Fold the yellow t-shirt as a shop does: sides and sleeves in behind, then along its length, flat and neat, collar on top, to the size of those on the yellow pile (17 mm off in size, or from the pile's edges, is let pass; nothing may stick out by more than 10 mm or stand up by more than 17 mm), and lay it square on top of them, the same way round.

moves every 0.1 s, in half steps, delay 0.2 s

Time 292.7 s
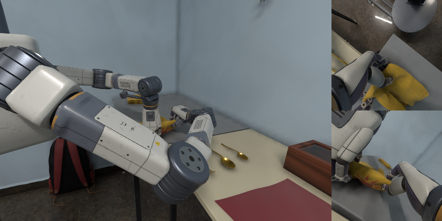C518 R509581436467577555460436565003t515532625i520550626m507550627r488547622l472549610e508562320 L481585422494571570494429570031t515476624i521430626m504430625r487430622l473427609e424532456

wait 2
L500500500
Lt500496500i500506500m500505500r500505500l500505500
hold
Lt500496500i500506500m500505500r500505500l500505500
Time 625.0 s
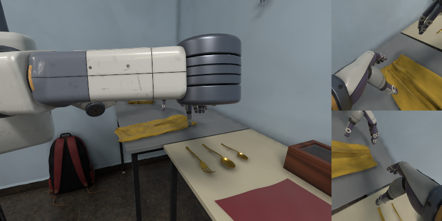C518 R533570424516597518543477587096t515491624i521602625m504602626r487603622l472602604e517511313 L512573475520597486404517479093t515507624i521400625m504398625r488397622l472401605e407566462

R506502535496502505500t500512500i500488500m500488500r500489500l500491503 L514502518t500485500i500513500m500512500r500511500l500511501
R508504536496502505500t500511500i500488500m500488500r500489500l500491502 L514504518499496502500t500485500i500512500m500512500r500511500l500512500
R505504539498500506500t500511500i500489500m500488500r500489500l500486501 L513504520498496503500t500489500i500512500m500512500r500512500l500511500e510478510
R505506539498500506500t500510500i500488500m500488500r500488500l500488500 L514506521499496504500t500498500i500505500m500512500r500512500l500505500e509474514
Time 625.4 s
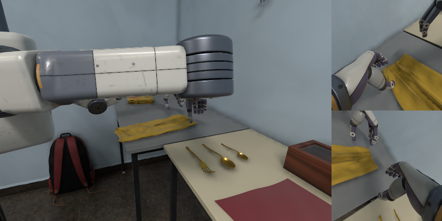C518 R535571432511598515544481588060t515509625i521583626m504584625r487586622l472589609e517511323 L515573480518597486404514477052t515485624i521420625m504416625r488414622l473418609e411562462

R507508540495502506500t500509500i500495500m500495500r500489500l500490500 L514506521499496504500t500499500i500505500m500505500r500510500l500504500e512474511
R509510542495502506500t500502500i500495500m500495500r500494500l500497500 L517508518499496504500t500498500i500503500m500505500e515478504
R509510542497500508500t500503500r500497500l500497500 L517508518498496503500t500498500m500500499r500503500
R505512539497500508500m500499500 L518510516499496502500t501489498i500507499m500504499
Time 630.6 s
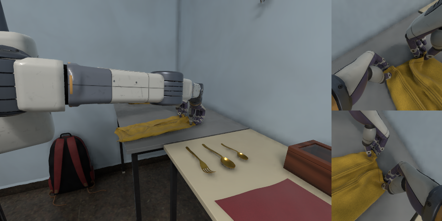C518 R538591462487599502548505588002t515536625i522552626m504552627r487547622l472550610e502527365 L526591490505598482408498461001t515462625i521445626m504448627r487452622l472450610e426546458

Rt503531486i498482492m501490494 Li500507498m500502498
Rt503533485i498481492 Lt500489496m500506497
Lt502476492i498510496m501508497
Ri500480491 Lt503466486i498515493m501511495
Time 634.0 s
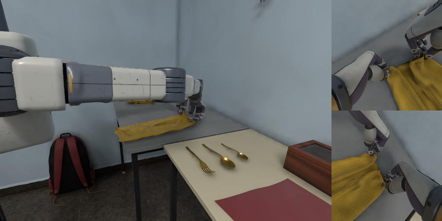C518 R537586462487599502548505588000t515537625i522552626m502552626r487546622l472549610e504524363 L526585489505598482408498461000t514456624i519444627m505451626r487453622l472451609e425546459

hold
hold
hold
R498492499 L498490499
R497484498501500498500 L497482498
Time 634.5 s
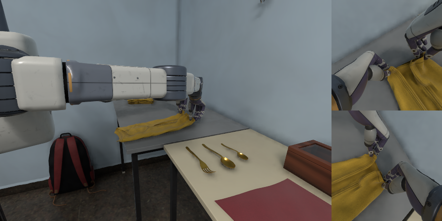C518 R537585462487599502548505588000t515537625i522552626m502552626r487546622l472549610e504523363 L526584490505598482408498461000t514456624i519444627m505451626r487453622l472451609e425546459

R495478496 L494478498500500497500
R494478495503498500500 L492478497501500496500
R494478495503498500500 L492476497502500497500
R494478495504498498500 L492476494
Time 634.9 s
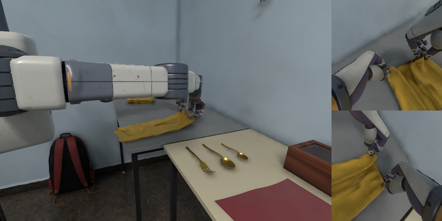C518 R536581461488599502548504588000t515537625i522552626m502552626r487546622l472549610e506521361 L525580489506598482408499461000t514456624i519444627m505451626r487453622l472451609e423547461

R491476496504498498500 L492474494502502497500
R490472493 L489472494
R489472494503498500500 L488470493501500496500
R488472493504498498500e511478478 L486472492
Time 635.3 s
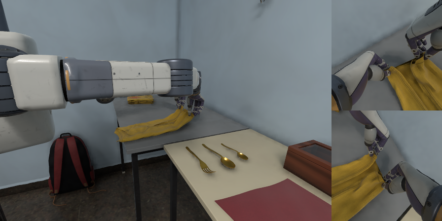C518 R535576460489599505547501588000t515537625i522552626m502552626r487546622l472549610e508518357 L523575488508598484408502462000t514456624i519444627m505451626r487453622l472451609e421549462

R486472492504498498500 L483472492502502497500
R484472491506498499500 L481468488502502497500
R481472488506498499500 L478470489502500497500
R480472487504498498500 L478472489502500497500
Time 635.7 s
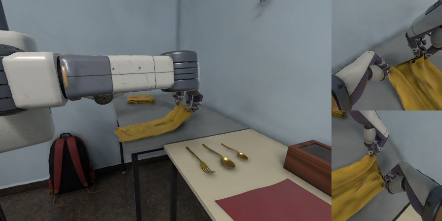C518 R532570459490599508546498589000t515537625i522552626m502552626r487546622l472549610e510513352 L520568486511598485407505462000t514456624i519444627m505451626r487453622l472451609e417551464

R478472486504498498500 L475472486501502496500
R478472486504498498500e507474478 L474470485501502496500
R475474486504496498500 L472472484502502497500
R472474484504496498500 L470472483502502497500e476508515
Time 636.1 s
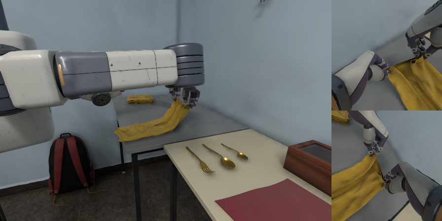C518 R528565456491599511544494589000t515537625i522552626m502552626r487546622l472549610e512511347 L516563484514598487408508463000t514456624i519444627m505451626r487453622l472451609e414553466

R470474483506498499500 L468472483502500497500
R470476483506498499500 L464476481502500497500
R467480480504498498500 L463478479501502496500
R467480480504498498500 L463478479502502494500
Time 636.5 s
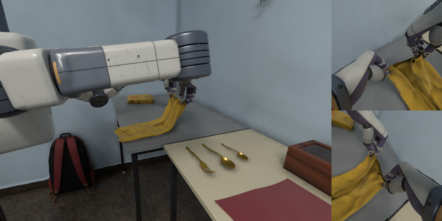C518 R521558453493599515542490590000t515537625i522552626m502552626r487546622l472549610e514505340 L508556480517598489408512463000t514456624i519444627m505451626r487453622l472451609e408556469

R466482479504496498500 L461480478
R464484478506496499500 L460482477502502497500
R463484477506498499500 L458484476504502495500
R463488479504498498500e501484478 L460488477
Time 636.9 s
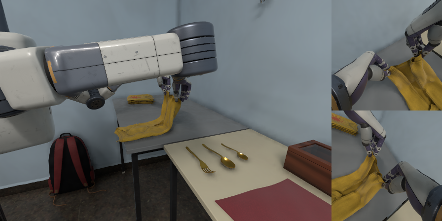C518 R514554449494598518540486590000t515537625i522552626m502552626r487546622l472549610e515503334 L500552475520597490408516464000t514456624i519444627m505451626r487453622l472451609e402560470

R477492487e501490486 L474494488501500498500
Re501500496 L491498496
hold
hold
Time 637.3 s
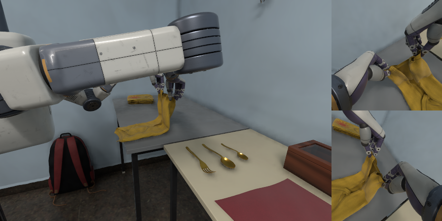C518 R508552445495598521539483590000t515537625i522552626m502552626r487546622l472549610e515501331 L494549471523597492408519465000t514456624i519444627m505451626r487453622l472452609e398562471

hold
R498500499
R500502500
Re500492500 Le494496498
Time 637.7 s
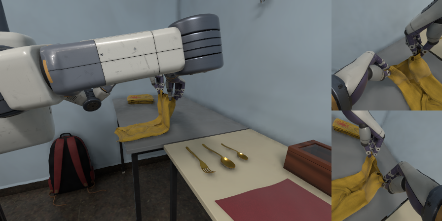C518 R508552445495598520539483590000t516537625i522552626m502552626r487546622l472549610e515501331 L494550471522597492408518465000t514456624i519444627m505451626r487453622l472452609e398562471

R500502500e502486501 L500502500e488492496
Re502484501 Le485488494
Re503484502 Le483486492
Re503482502 Le483482492
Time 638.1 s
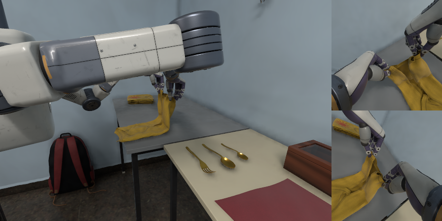C518 R508552445495598520539483591000t516537625i522552626m502552626r487546622l472549610e515499331 L494550471522597492408518465000t514456624i519444627m505451626r487453622l472452609e397560470

Re503482502 Le483482492
Re503484502 Le483482492
Re502486501 L500500500e486482492
R500498500e502488501 Le488484493
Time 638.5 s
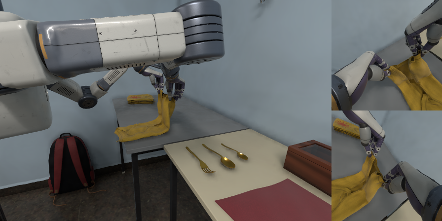C518 R508552445495598520539483591000t516537625i522552626m502552626r487546622l472549610e516495332 L494550471522597492408518465000t514456624i519444627m505451626r487453622l472452609e393556468

Re502488501 L500498500e491488496
Le492492497
hold
hold
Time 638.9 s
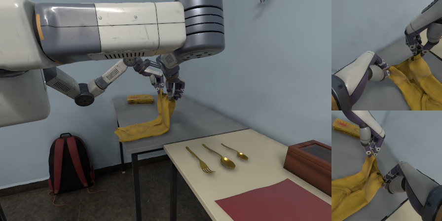C518 R508552445495598520539483591000t516537625i522552626m502552626r487546622l472549610e516493332 L494549471522597492408518465000t514456624i519444627m505451626r487453622l472452609e392553467

hold
hold
R498498499501500498500 L497498498
R482494491504498498500 L481496488501502496500
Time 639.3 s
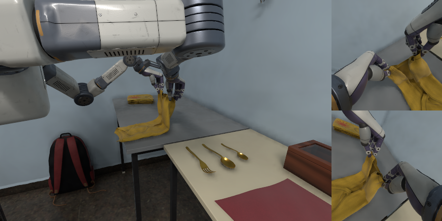C518 R508552445495598520539483591000t516537625i522552626m502552626r487546622l472549610e516493333 L494550471522597492408518465000t514456624i519444627m505451626r487453622l472452609e391553467

R466492482507496498500 L464494481502502494500
R458492476 L454494475504500495500
R458496476504498498500 L451494475504500495500
R458500476505498496500 L454500475502502494500
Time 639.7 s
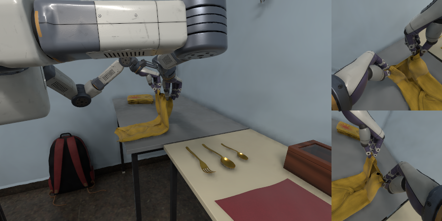C518 R503551442496597524537480591000t516537625i522552626m502552626r487546622l472549610e516494329 L487548468525596493408522466000t514456624i519444627m505451626r487453622l472452609e385556467

R459504474507496498500 L454504475501502496500
R460506477506496499500e503512480 L455506473502502497500
R460508477504498498500e502510487 L454506475504500495500
R460510477504498498500 L454510475504500495500
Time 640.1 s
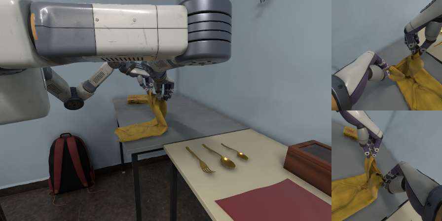C518 R495551437497596527535475590000t516537625i522552626m502552626r487546622l472549610e517497325 L478549463529596494409525467000t514456624i519444627m505451626r487453622l472452609e378558466

R461512478504496498500 L455514476502502497500
R463516477504496498500 L460516477502502497500
R464518478507498498500 L460518477502502497500
R464520478507498498500 L461520475502502494500
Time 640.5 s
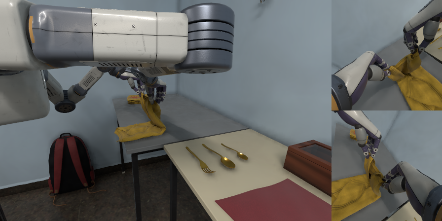C518 R485554432498595531532471590000t516537625i522552626m502552626r487546622l472549610e517502322 L468551457532595497410530469000t514456624i519444627m505451626r487453622l472452609e364562464

R466520479504498498500 L461522478502500494500
R469522481504498498500e498524493 L463524479502500497500
R469524481506496499500e495526494 L464526481502502497500
R470526483504496498500e496530492 L466528482502502497500
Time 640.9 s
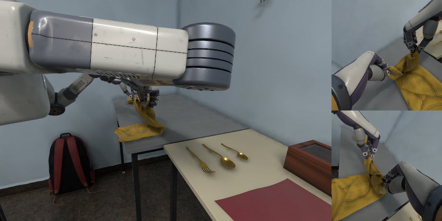C518 R479557428500594534531467589000t516537625i522552626m502552626r487546622l472549610e517507320 L460555453536593498411533470000t514456624i519444627m505451626r487453622l472452609e355564461

R474526485504498498500e496528495 L472526484502500497500
R484516491e495522496 L483516490502500497500
Re498506499
R500500500
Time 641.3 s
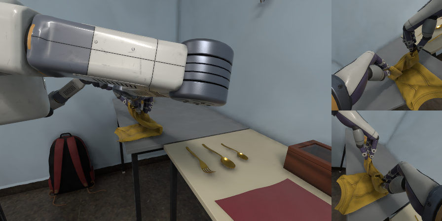C518 R473563425500593538529464589000t516537625i522552626m502552626r487546622l472549610e516513319 L454561449538593500411536471000t514456624i519444627m505451626r487453622l472452609e343565456

hold
hold
R500500500
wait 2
R494508495501500498500 L492510497
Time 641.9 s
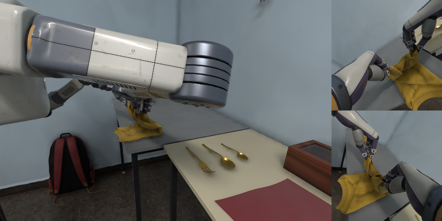C518 R473563425500593538529464589000t516537625i522552626m502552626r487546622l472549610e516514319 L454561449538592500412537471000t514456624i519444627m505451626r487453622l472452609e342565455

R483520490504498498500 L480522490502502497500
R478528486504498498500 L474528485
R478528486504498498500 L475530486501500496500
R481528488504498498500 L478530489502500494500
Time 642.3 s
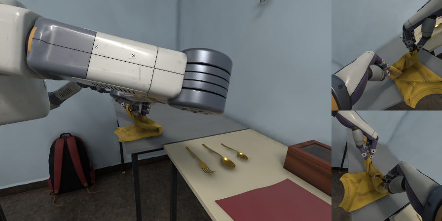C518 R470566423501592539527462588000t516537625i522552626m502552626r487546622l472549610e515518317 L450565447539592500412538472000t514456624i519444627m505451626r487453622l472452609e335565452

R484530491506498499500 L480532490
R486530492506498499500 L483530490502502497500
R486528492504498498500 L484530491502502497500
R488528493e494520495 L486530492502500497500
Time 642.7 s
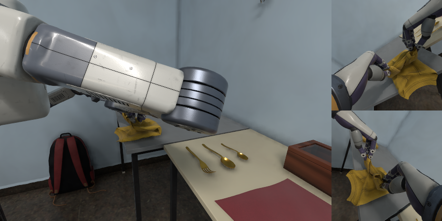C518 R467572421501591542526459587000t516537625i522552626m502552626r487546622l472549610e513524316 L447571445542591501413541473000t514456624i519444627m505451626r487453622l472452609e328564447

R489528494e493518500 L488530493
R491526496e493516500 L491528496
R492524497e494516498 L491526496
R494524495e494516498 L494524495
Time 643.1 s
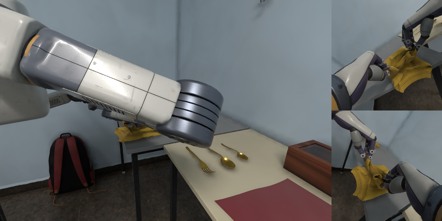C518 R464578419502590543525458587000t516537625i522552626m502552626r487546622l472549610e511530315 L444578443544590502414543474000t514456624i519444627m505451626r487453622l472452609e321563441

R495524496 L494524495
R497520498 L495522496
R497518498 L496522499
R497514498 L497514500
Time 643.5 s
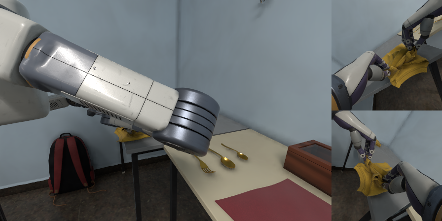C518 R463583419502590543525458587000t516537625i522552626m502552626r487546622l472549610e510533314 L442583443544590502414543474000t514456624i519444627m505451626r487453622l472452609e318563438

L498506499
hold
hold
hold
